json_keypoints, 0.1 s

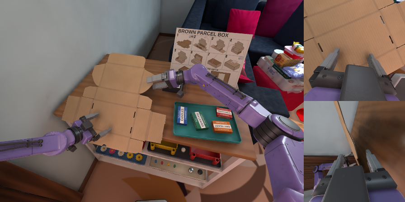R 637 -28 940, 15 93 -34, 37 -37 -85, 70. L 496 219 822, 70 -51 -50, -69 -64 -32, 90. Base. Head -2 48. Camera 126 -4 1380, 67 -3 -74, -4 -100 0
{"right": {"points": [618.4, -139.3, 980.6, 620.2, -11.2, 978.1, 653.2, -44.5, 901.8]}, "left": {"points": [411.7, 280.3, 881.1, 458.1, 183.9, 803.9, 534.3, 254.8, 839.4]}, "base": [0.0, 0.0, 0.000], "head": [-0.043, 0.841]}

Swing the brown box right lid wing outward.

{"right": {"points": [630.7, -112.5, 973.7, 637.4, 11.8, 962.6, 662.4, -14.4, 903.1]}, "left": {"points": [414.7, 280.6, 876.7, 460.3, 184.7, 798.3, 536.8, 255.6, 833.2]}, "head": [-0.045, 0.840]}
